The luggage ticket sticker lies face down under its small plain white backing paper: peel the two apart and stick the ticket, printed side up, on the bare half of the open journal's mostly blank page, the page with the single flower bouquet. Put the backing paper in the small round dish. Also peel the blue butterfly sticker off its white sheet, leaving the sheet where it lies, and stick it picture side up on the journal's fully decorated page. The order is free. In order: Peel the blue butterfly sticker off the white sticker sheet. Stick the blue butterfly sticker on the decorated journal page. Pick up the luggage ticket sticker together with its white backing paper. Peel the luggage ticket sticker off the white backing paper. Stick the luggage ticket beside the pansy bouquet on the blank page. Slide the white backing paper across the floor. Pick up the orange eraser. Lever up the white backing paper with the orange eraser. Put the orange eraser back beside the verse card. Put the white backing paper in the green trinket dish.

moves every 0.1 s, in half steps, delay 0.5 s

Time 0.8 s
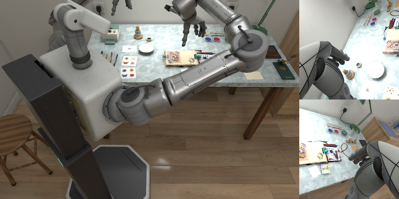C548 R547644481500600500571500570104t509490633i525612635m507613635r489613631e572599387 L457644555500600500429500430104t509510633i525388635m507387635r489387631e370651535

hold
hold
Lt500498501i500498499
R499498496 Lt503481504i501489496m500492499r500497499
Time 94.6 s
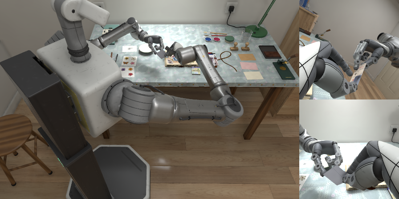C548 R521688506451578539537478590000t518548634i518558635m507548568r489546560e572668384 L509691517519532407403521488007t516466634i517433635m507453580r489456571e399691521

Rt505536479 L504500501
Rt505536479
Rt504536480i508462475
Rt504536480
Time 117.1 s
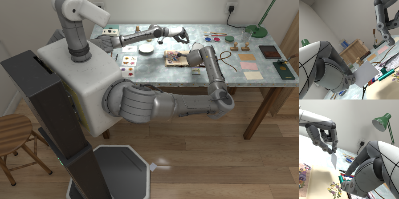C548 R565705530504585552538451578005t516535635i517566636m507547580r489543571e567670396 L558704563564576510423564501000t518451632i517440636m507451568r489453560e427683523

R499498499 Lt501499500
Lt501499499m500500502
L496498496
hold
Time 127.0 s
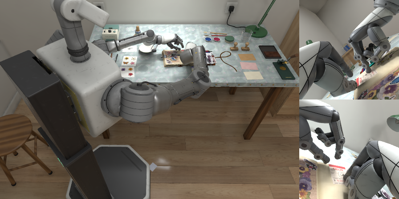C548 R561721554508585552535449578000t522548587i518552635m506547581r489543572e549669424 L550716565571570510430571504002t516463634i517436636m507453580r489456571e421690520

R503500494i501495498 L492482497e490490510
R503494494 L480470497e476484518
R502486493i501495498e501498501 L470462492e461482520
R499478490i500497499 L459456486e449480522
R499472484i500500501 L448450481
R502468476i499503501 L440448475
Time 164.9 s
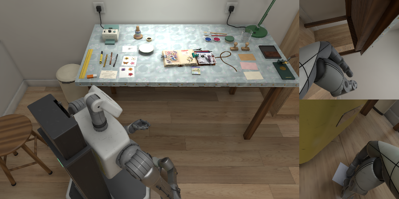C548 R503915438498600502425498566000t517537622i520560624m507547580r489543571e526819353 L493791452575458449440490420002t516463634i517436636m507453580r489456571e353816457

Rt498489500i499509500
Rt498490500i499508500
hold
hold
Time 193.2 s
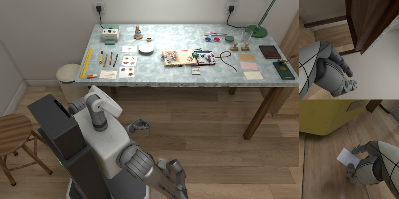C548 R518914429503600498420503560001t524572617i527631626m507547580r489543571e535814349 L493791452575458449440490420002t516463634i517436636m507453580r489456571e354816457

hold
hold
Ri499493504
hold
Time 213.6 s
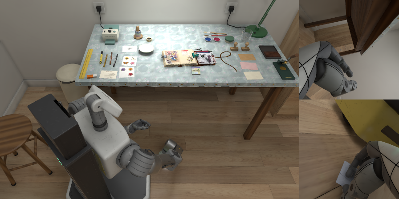C548 R516916440499600499422498438009t516525622i520555622m507547577r489544569e529807401 L493791452575457449440490420002t516463634i517436636m507453580r489456571e353816457

Rt500503500r500501499
Rt500501501i499504502m500499508r500499507
Rt500504501
hold
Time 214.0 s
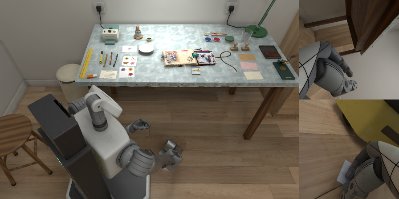C548 R516916440499600499422498438004t516529621i520552622m507547573r489544565e529807401 L493791452575457449440490420002t516463634i517436636m507453580r489456571e353816457

Rt501504501
Rt501505500
Rt501505500
Rt501505500
Rt501505500
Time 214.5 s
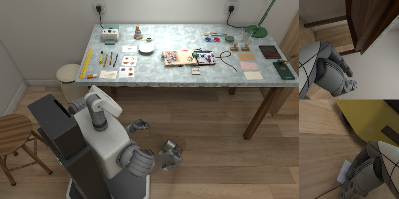C548 R516916440499600499422498438001t517533622i520554623m507546579r489544570e529807401 L493791452575457449440490420002t516463634i517436636m507453580r489456571e353816457

Rt501505500
Rt501505500
Rt500501499i500499500
Rt501504498i501496498m500500498r500500498
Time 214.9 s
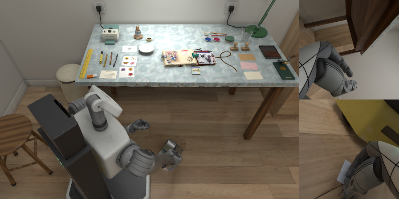C548 R516916440499600499422498438000t518539622i520555623m507547580r489544571e529807401 L493791452575457449440490420002t516463634i517436636m507453580r489456571e353816457

Rm500500496r500500497
Rr500500497
Rm500500497r500500497
Rm500500497r500500497
Rm500500497r500500497
Rm500500497r500501498
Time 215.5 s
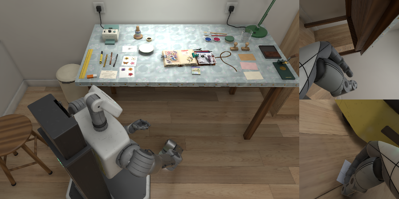C548 R516916440499600499422498438000t518542622i520555623m507547579r489544570e529807401 L493791452575457449440490420002t516463634i517436636m507453580r489456571e353816457

Rm500501498r500501498
Rt500503499i500497499r500501499
Rm500500501r500501500
Rr500500501
Ri500498499
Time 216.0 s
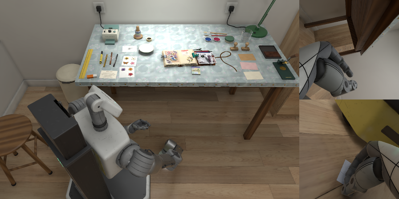C548 R516916440499600499422498438000t518542622i520555623m507547574r489544566e529807401 L493791452575457449440490420002t516463634i517436636m507453580r489456571e353816457

Rt500502499
hold
hold
R500494500
R500490500
Ri501498499
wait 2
R500490500i500499499
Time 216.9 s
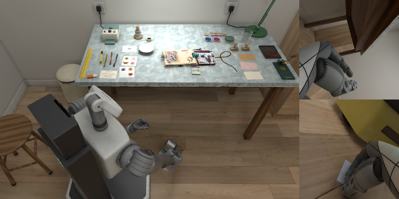C548 R516916440499600499422498438000t518542622i520555623m507547573r489545565e529807401 L493791452575457449440490420002t516463634i517436636m507453580r489456571e353816457

R501484501t500498500i500504500m500500502r500499502
R504482507501498499500t498491500i498512501m500500505r500499505
R504484515503496497500t498487500i498517501m500500506r500499506
R509488523504494496500t498489500m499500505
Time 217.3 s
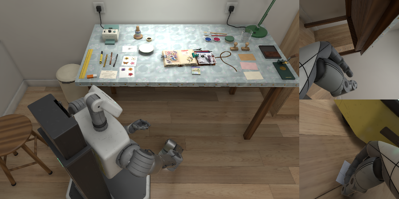C548 R516915440499600499422498438000t518542622i520555623m507547573r489545565e530807400 L493791452575457449440490420002t516463634i517436636m507453580r489456571e353816457

R510492527506494494500i499507500
R510496527506494494500
R509496523504494496500
R504498513503496497500
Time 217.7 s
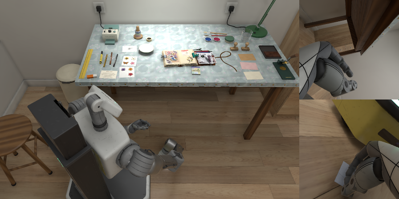C548 R516912441499600499422499437000t518540622i520559623m507547575r489544567e532806399 L493791452575458449440490420002t516463634i517436636m507453580r489456571e353816457

hold
hold
R500498500
Rt498488503i503494502
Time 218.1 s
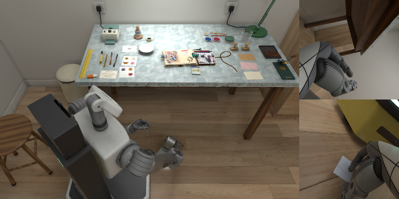C548 R518911446502600502425503434014t516529622i518573624m506547580r489544571e532805402 L493791452575457449440490420002t516463634i517436636m507453580r489456571e353816457

Rt499492501i504498503
Rt501505501i504508504
Rt505528498i503513504
Rt505531496i502516503
Rt505529494i501516502
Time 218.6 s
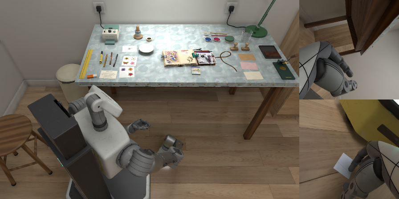C548 R519911448504600504426505433015t516529622i518573624m506547580r489544571e532804404 L493791452575457449440490420002t516463634i517436636m507453580r489456571e353816457

Rt503517496i501516501
Rt502510497i501516500
Rt501504500i501512500
Rt500501501i500509500
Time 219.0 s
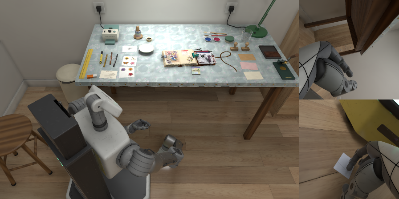C548 R519911448504600504426505433015t516531624i523578629m506547580r489544571e532804404 L493791452575457449440490420002t516463634i517436636m507453580r489456571e353816457

Ri500506500
Ri500505500
Rt501503499i501505500
Rt502508496i500493504
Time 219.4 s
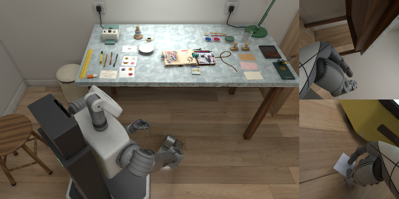C548 R519911448504600504426505433000t521560619i524598631m506547580r489544571e532804404 L493791452575457449440490420002t516463634i517436636m507453580r489456571e353816457

Rt502508496i501504500
Rt501505499i500507499
Rt500501502i500512497
Ri500507499
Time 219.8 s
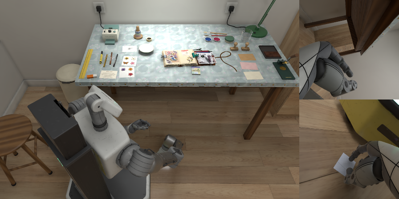C548 R519911448504600504426505433000t522561620i525608631m506547580r489544571e532804404 L493791452575457449440490420002t516463634i517436636m507453580r489456571e353816457

Rt500499502i501505499
Rt500499502i501505499
Ri501505499
Ri500505499
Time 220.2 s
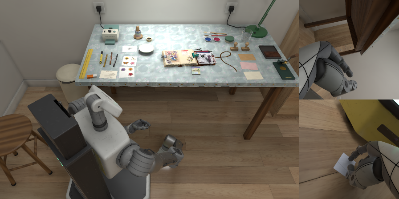C548 R519911448504600504426505433000t523569616i525611632m506547580r489544571e532804404 L493791452575457449440490420002t516463634i517436636m507453580r489456571e353816457

Ri500505498
Ri500506497
Ri500506497
hold
R500498500
R500496500e503508494 L499504499e501506501
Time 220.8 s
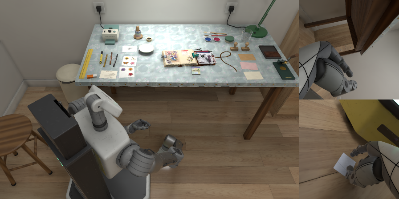C548 R519911448504600504426505433002t523568620i526625629m506547580r489544571e532804404 L493791452575457449440490420002t516463634i517436636m507453580r489456571e353816457

Re513516487 L499514499e501516501
Re521520484 L500524500e501526501
R500500500e521520487 L500526500e501528504
Re518518490 L500522500e501524504
L500514497e500516503
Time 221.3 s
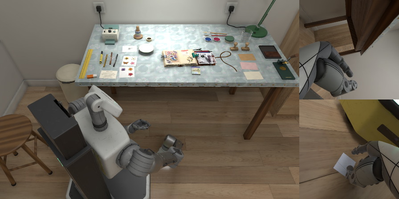C548 R519911448504600504426505433005t523568620i526631626m506547580r489544571e532804404 L493791452575457449440490420002t516463634i517436636m507453580r489456571e353816457

hold
hold
hold
R500500500
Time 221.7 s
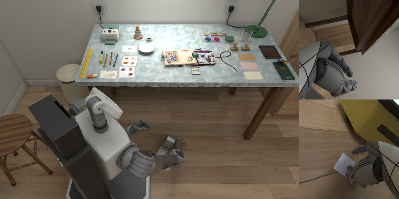C548 R519911448504600504426505433005t523568620i526631626m506547580r489544571e536808401 L493795452575457449440490420002t516463634i517436636m507453580r489456571e353820457

hold
Rt499497502
hold
hold
hold
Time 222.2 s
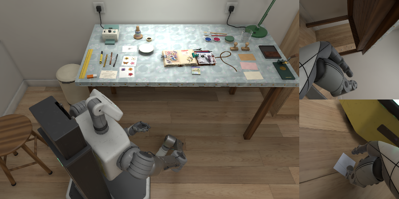C548 R519911448504600504426505433005t523568620i526631626m506547580r489544571e537809400 L493797452575458449440490420002t516463634i517436636m507453580r489456571e353822457

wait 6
R500502500506500491500
R500506503508502486500
R501504501508502489500 L500498500
hold
hold
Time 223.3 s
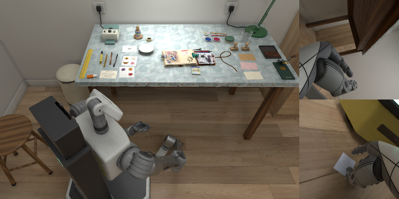C548 R519911448504600504426505433008t522565622i526631626m506547580r489544571e537809400 L493797452575458449440490420002t516463634i517436636m507453580r489456571e353822457

hold
R500502500
R500504500
R500506500
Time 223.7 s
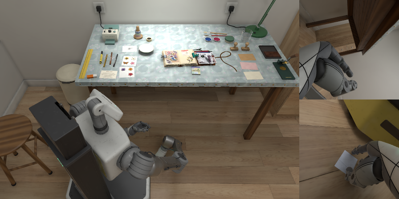C548 R520912448511599508426513434008t522565622i526631626m506547580r489544571e539809398 L493797452575458449440490420002t516463634i517436636m507453580r489456571e353822457

R501506501
R503506503
R504506504
R504506504i501499501
R503508503i501496502
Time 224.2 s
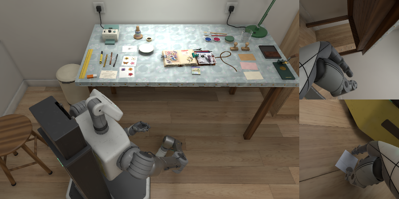C548 R520912448510599508426513434008t522565622i526631626m506547580r489544571e538809398 L493797452575458449440490420002t516463634i517436636m507453580r489456571e354822457

R504508501i500493504
R506508503i500494504
R507508504i500498501
R509508506i501500500
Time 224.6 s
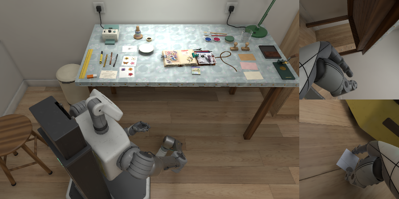C548 R520913449510599508426513434009t522565622i526633625m506547580r489544571e537809399 L493797452575458449440490420002t516463634i517436636m507453580r489456571e354822457

R509508506i501500500
R509506506i501500500
R509506506i501498502
R509506506
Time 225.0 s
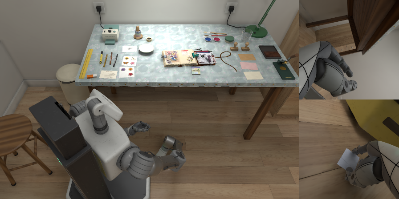C548 R520914449509599507426511434009t522565622i527634624m506547580r489544571e536809401 L493797452575457449440490420002t516463634i517436636m507453580r489456571e354822457

R507506504i501496503
R507504504i501495504
R506504503t500499499i501495504
Rt499494501i501496503
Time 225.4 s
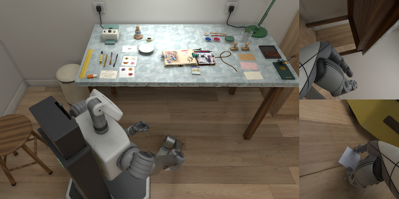C548 R522915450509599507426511434012t522565622i527639621m506547580r489544571e535809402 L493797452575457449440490420002t516463634i517436636m507453580r489456571e354822457

Rt498491502
Rt500501499i501496503
Rt502507495i501497502
R504502501506498494500t503512492
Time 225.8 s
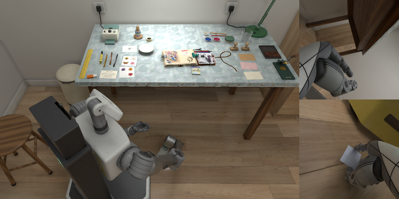C548 R523915451509599507426512434013t522565622i527643617m506547580r489544571e534809403 L493797452575457449440490420002t516463634i517436636m507453580r489456571e354822457

R506500503507498493500t501507497i501498502
R506500503507500490500t500500502
R506500503507500490500t499496505
R506500503507500493500t499496504i501496503
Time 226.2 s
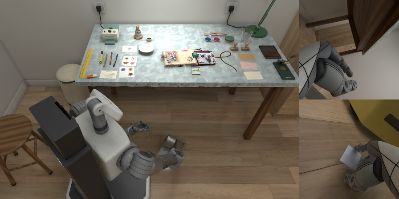C548 R523915451509599507426512434019t521560622i527643617m506547580r489544571e534809404 L493797452575457449440490420002t516463634i517436636m507453580r489456571e354822457

Rt499497503i501496503
Ri501496503
Ri501497503
Ri501498502
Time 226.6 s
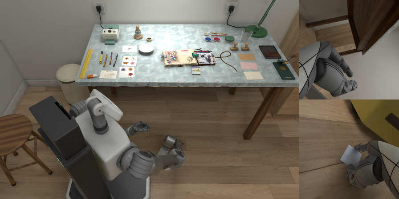C548 R523915451512599509426515434010t523570618i527645616m506547580r489544571e535809402 L493797452575457449440490420002t516463634i517436636m507453580r489456571e354822457

R504504501
R506502503
R507502504504498496500i501497503
R507502504i501497503
Ri501497503
hold
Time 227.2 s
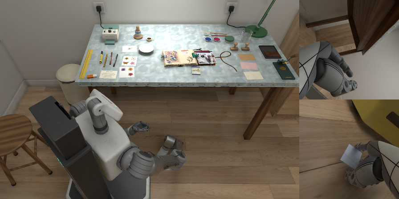C548 R524914452514598511426518435016t522565622i527647614m506547580r489544571e536809401 L493797452575457449440490420002t516463634i517436636m507453580r489456571e354822457

Ri501497503
hold
Ri501497502
R503500503
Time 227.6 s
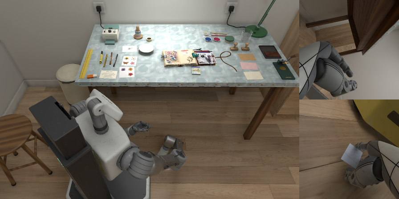C548 R525915452515598511427519435017t522565622i527649612m506547580r489544571e536808402 L493797452575457449440490420002t516463634i517436636m507453580r489456571e354822457

R504500504503500497500
R507502504i501498502
R507502504
hold
Ri501498502
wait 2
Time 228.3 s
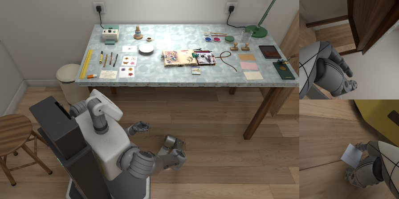C548 R525914453515598511427519435016t522565622i528648612m506547580r489544571e536808402 L493797452575457449440490420002t516463634i517436636m507453580r489456571e354822457

L496492496511496500500
Ri501498502 L493486493523492500500
L490478490533490498500
L489474489538488498500e492496500
L489474489541486498500e491500477
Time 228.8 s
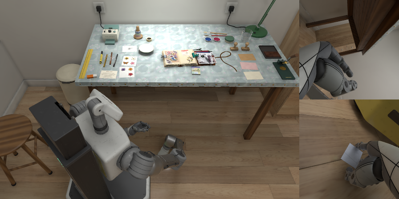C548 R526914453515598512427519435017t522565622i528649612m506547580r489544571e536808402 L493797452575457449440490420002t516463634i517436636m507453580r489456571e354822457

Ri501498502 L487472487541486498500e493500470
L486472489542486497500e494500480
L487472490541488495500e493498493
L489476489535490495500e496498501
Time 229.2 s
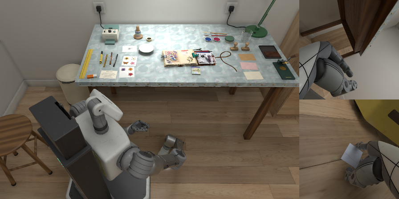C548 R526914453515598512427519435017t522565622i528649611m506547580r489544571e536808402 L491794450578466447445504417002t516463634i517436636m507453580r489456571e352821459

L491480492528492497500
L494490494517494500500
hold
hold
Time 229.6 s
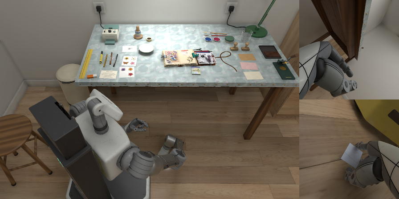C548 R526915453515598512427519435017t522565622i528650611m506547580r489544571e536808402 L489789448583481448454530416002t516463634i517436636m507453580r489456571e350821455

L500498500
hold
hold
hold
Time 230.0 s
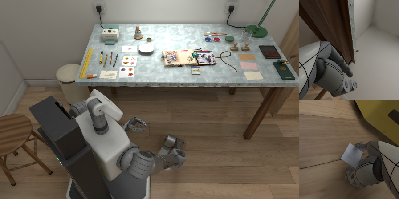C548 R526914453515598512427519435017t522565622i528650611m506547580r489544571e536808402 L487787447586489450459544420002t516463634i517436636m507453580r489456571e349820456

hold
L501500499
hold
L501500499
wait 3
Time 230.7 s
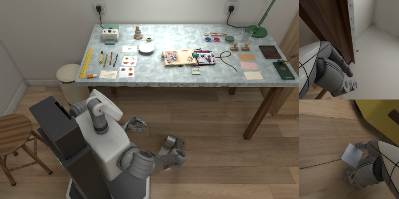C548 R526914453515598512427519435017t522565622i528650611m506547580r489544571e536808402 L487787447586489449459544420002t516463634i517436636m507453580r489456571e349820456

R499496499
R496492496
R493490493
R493486493
R491480494501500499500
R491476494
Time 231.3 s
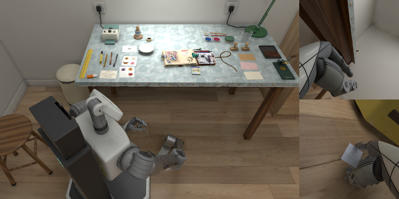C548 R526914453515598512427519435017t522565622i528649611m506547580r489544571e536808402 L488787447586489449459544420002t516463634i517436636m507453580r489456571e350820456

R493474493
R494474494
R497482497
hold
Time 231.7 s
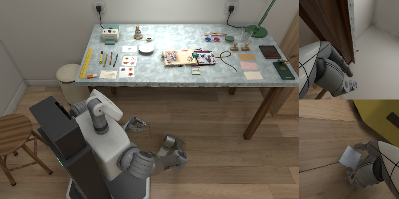C548 R525912452516598513427521435015t522565622i529647614m506547580r489544571e539808400 L488787447586489449459544420002t516463634i517436636m507453580r489456571e350820456

hold
hold
Rt505519485i499495504
Rt505521483i499494505
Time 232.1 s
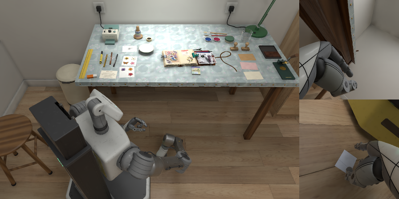C548 R523907451517598513427521435015t522565622i529647614m506547580r489544571e543806397 L488787447586489449459544420002t516463634i517436636m507453580r489456571e350820456

Rt505518484
Rt503509488i500501499
Rt502506490
Rt502505490
Rt501504492
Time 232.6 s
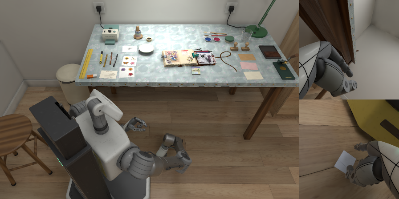C548 R523907451517598513427521435004t524574616i528643618m506547580r489544571e544806396 L488787447586489449459544420002t516463634i517436636m507453580r489456571e350820456

Rt501502495
hold
hold
R504500490501512501500
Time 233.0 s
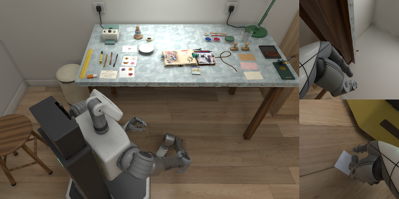C548 R523907451517598513427521435000t528588601i528638621m506547580r489544571e544806396 L488787447586489449459544420002t516463634i517436636m507453580r489456571e350820456

R510502481501526504500
R515504473500538506500
R515504470500546508500
R518504467502550507500
R518506464502550507500
